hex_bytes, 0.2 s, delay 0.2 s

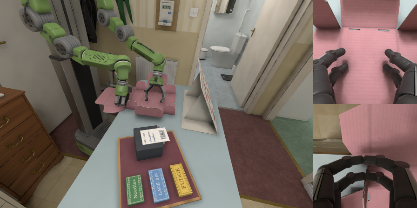R -173 520 659, -9 100 1, 13 1 99, 0, tips 19 -8 130, 18 5 130, -18 6 130, -18 -6 129. L 17 525 732, -7 81 -59, -99 0 13, 80, tips 19 48 147, 18 -48 147, -18 -45 147, -18 49 147. Base. Camera 553, 4 61 79, 100 -6 0

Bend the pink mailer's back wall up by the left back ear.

7717FF7567FA8957FBFFA8008008008008008008008008008008008008008008008008008005E48008008008008008008007F27FA8007F27F4800800800
